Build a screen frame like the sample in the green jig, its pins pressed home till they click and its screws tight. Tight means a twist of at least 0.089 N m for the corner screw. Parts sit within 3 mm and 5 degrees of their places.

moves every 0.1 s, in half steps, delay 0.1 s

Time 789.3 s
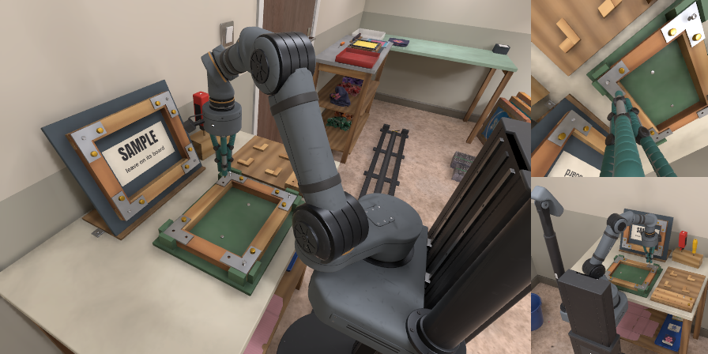C538 R473624417500600500593500464011e505533370

R502510499
hold
hold
hold
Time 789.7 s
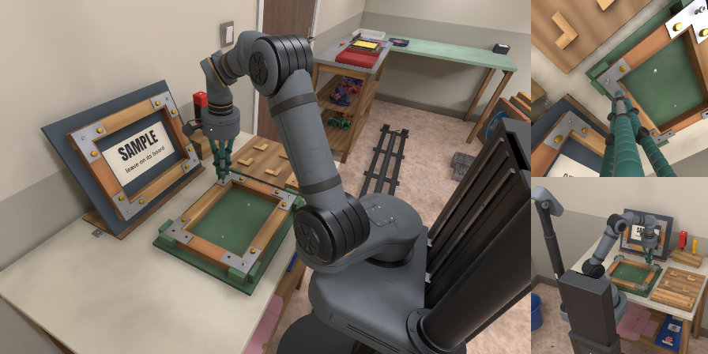C538 R473626416500600500593500464011e505534371

hold
R501504502
R502508504
R501516502
R500524500
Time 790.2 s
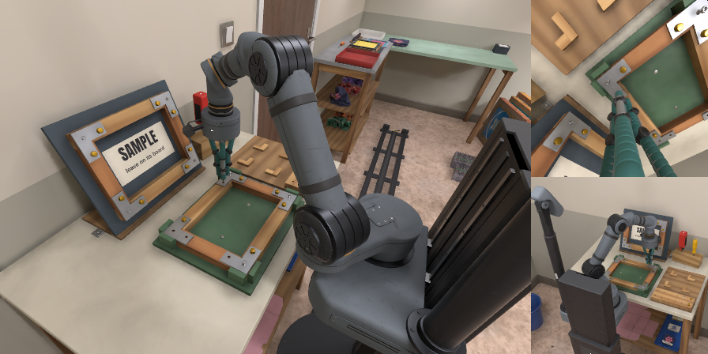C538 R473627417500600500593500464011e505534371

R500526500
R502526499
R502524499e498516501
R502524499
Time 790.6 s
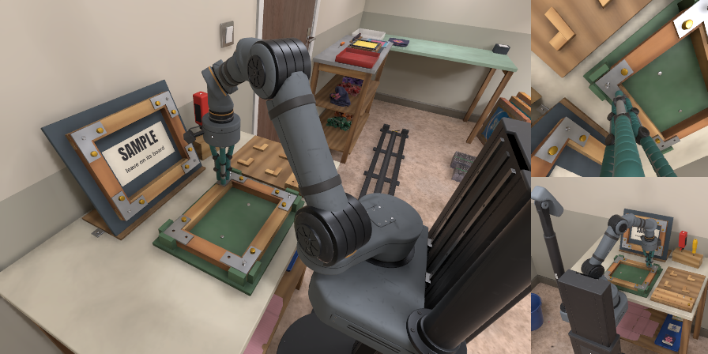C538 R473631417499600501593501464011e504535372

R500524500
hold
R502516499
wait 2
R502512499
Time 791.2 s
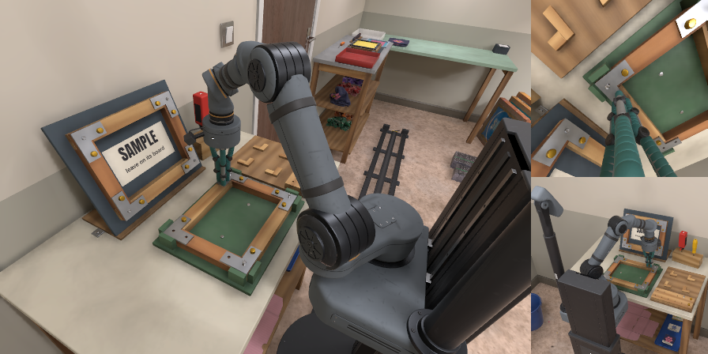C538 R473633417499600501593501464011e504537372

R502506499499500498510
R502506499499500498508
hold
hold
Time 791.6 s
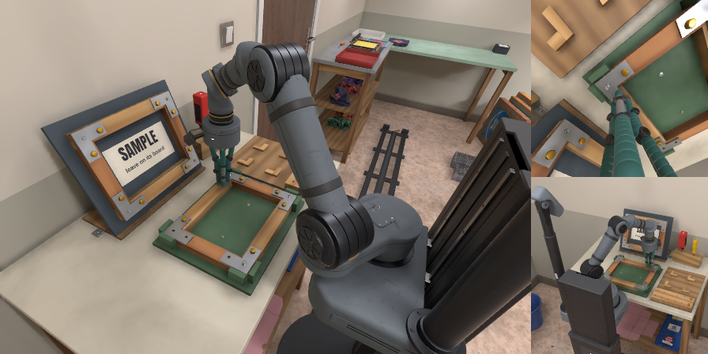C538 R473633417500600501593501464017e504537372

R502502499
R505486502
R514468507
R541462524
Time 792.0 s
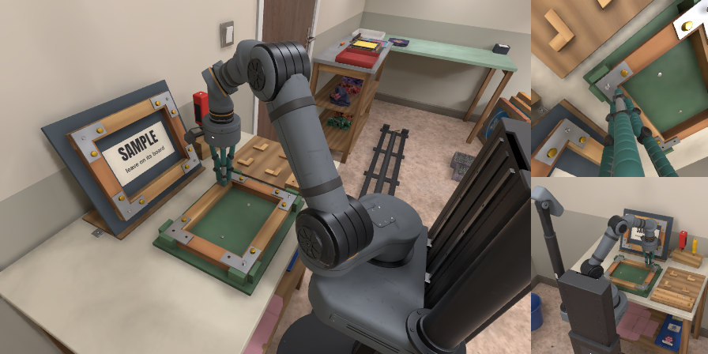C538 R474631417500600501593500464019e504536372

R569470540
R586482551
R590492554
R590498554
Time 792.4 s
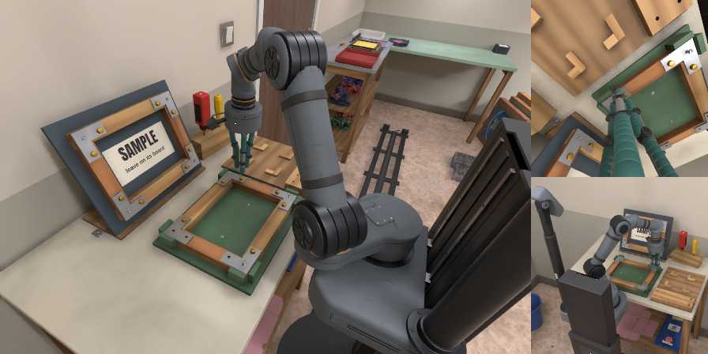C538 R489625426500600500593501464019e511532374

R590498555
R591500553
R591500553
R591500553
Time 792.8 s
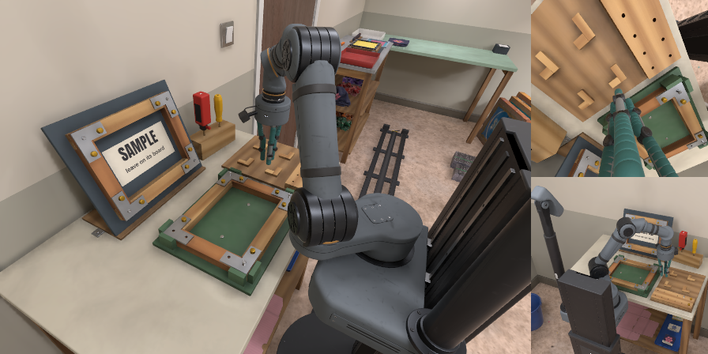C538 R509625438500600500593501464019e519532382

R592498555
R590498555e537516547
R590500554
R588504550
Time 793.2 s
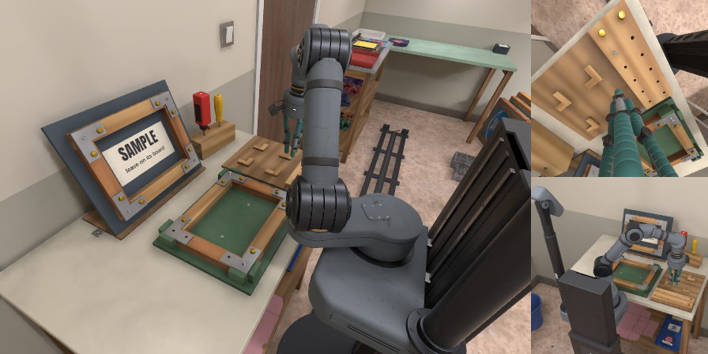C538 R530624450500600500593500464019e527534392

R578508547
R559516536
R538522523
R517518510
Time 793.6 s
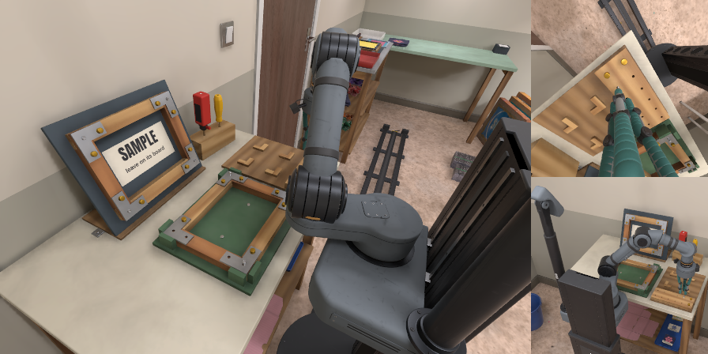C538 R545627459500600500593500464019e535537403

R503514503
R499508498
R499504498
hold
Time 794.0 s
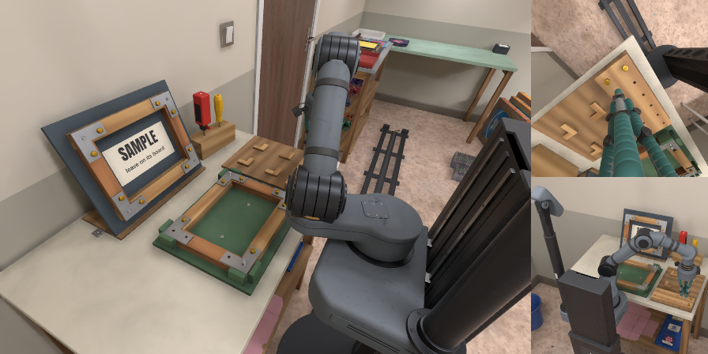C538 R546629460500600500593500464019e537539405

hold
hold
R499510503
R499518503
R499518503
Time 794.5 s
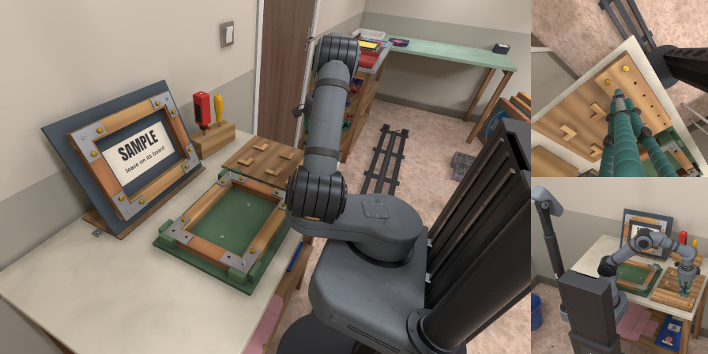C538 R546631460500600500593500464019e537539405

R501514502500500500487
R500508500
R500504500
hold
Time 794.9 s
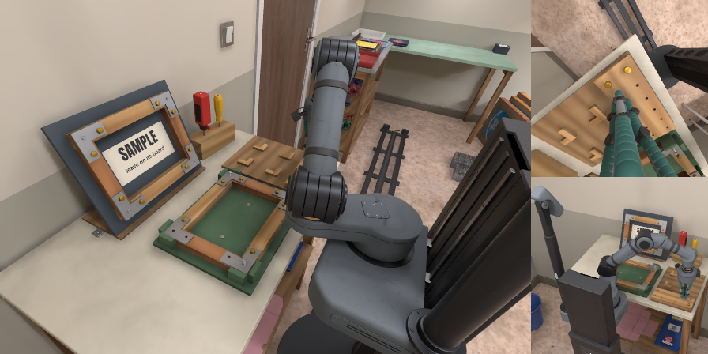C538 R546634461500600500593500464010e537541406

hold
hold
R500500500500500500497
hold
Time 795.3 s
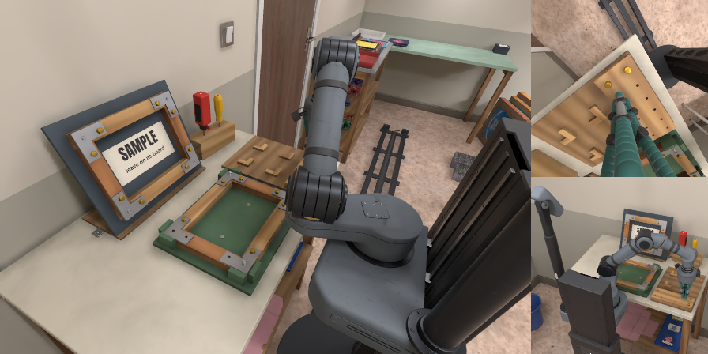C538 R546634461500600500593500464008e537541406

hold
R500482500
R498464496
R486448486
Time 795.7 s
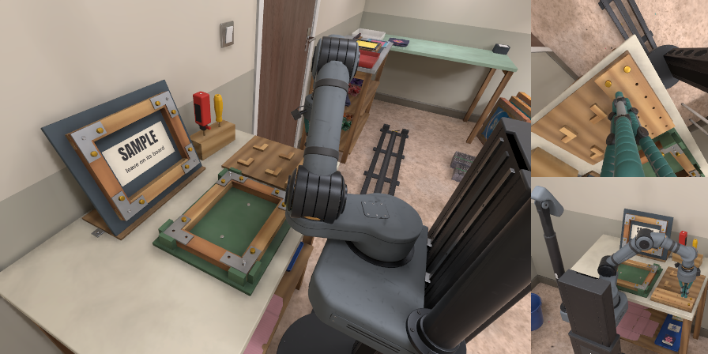C538 R546631461500600500593500464008e537540405

R469444472
R447458451500498500500
R432476435
R426488427
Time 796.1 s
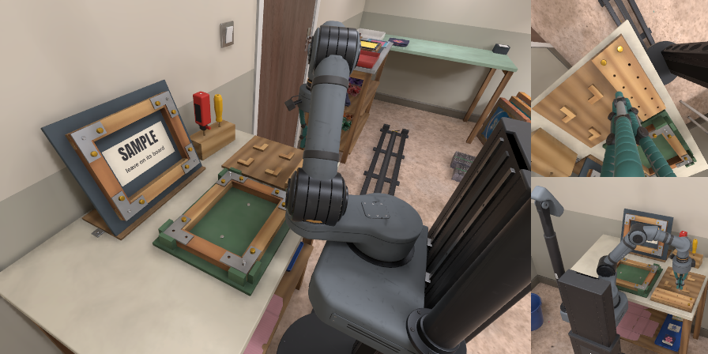C538 R537621452500600501594500465008e533533397

R426498427
R424500428e473490435
R424500428
R424500428
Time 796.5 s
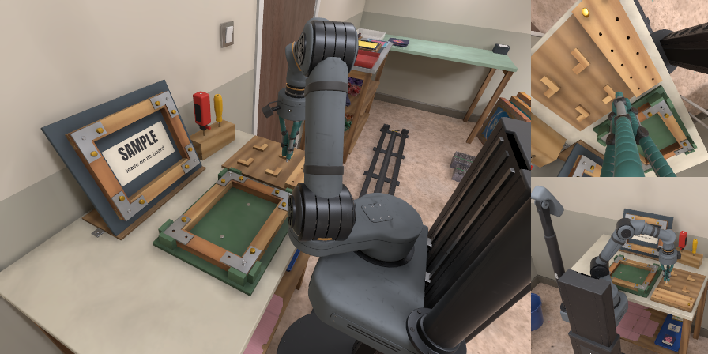C538 R521620436500600501594500465008e526529381

R425500430
R425500430
R424500428
R424500428
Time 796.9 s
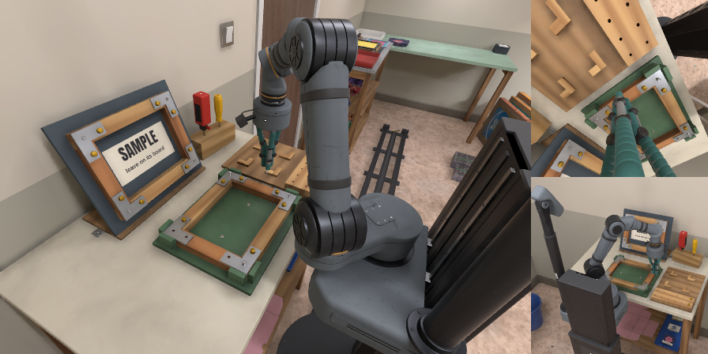C538 R504620420500600501594500465008e521526368

R424500428
R424500428
R424500428
R424500428
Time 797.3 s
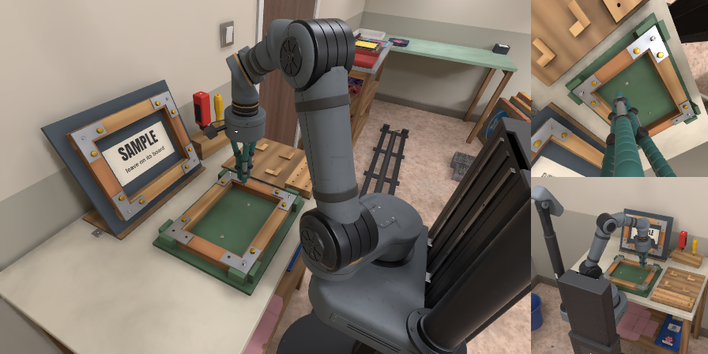C538 R487620404500600501594500465008e516525358

R422500428
R422500428
R425500430e474512470
R425500430e471518471
